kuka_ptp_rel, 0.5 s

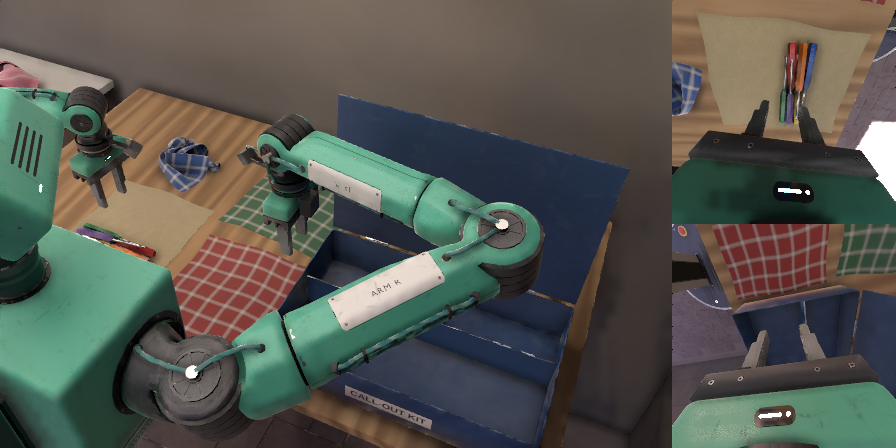R joints 109 45 -97 124 -76 89 -12, 451 -159 231, 1 -1 -100, 100 0 1, 46. L joints 102 63 -104 123 93 -84 -36, 475 290 146, 0 0 -100, -100 10 0, 44. Torso joints 596. Base. Camera -251 -567 1041, 65 30 -69, 43 -90 1

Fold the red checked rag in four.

R: PTP_REL {A1 -5.41, A2 -8.19, A3 -2.98, A4 -0.81, A5 -6.62, A6 -5.14, A7 7.07}
R: GRIP(45.9)
L: PTP_REL {A1 -2.89, A2 -13.17, A3 1.01, A4 2.31, A5 -1.67, A6 2.35, A7 20.74}
L: GRIP(45.7)
